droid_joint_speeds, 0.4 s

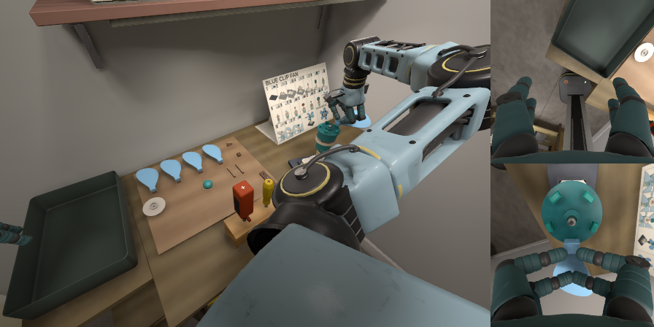R joints 57 133 -79 77 106 -80 -9, 58 -744 1032, -12 -10 -99, 70 -71 -1, 9, tips 19 -13 108, 19 12 109, -19 5 108, -19 -5 108. L joints 106 18 -92 76 -76 96 -31, 509 46 1079, 0 0 -100, 0 -100 0, 112, tips 19 66 131, 19 -66 131, -19 -66 131, -19 66 131. Torso joints 700. Base. Head -62 45. Camera 90 -74 1403, 33 -62 -71, -88 -47 0

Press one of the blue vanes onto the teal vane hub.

[0.03, -0.01, -0.07, 0.02, -0.01, 0.06, 0.02, 1.00, 0.000, 0.000, 0.000, 0.000, 0.000, 0.000, 0.000, 0.000, 0.000, 0.000, 0.000, 0.000, 0.00, 0.00, 0.00, 0.00, 0.00, 0.00, 0.00, 0.00, 0.000, 0.000, 0.000, 0.000, 0.000, 0.000, 0.000, 0.000, 0.000, 0.000, 0.000, 0.000, 0.000, 0.000, 0.000, 0.000, 0.00, 0.00]
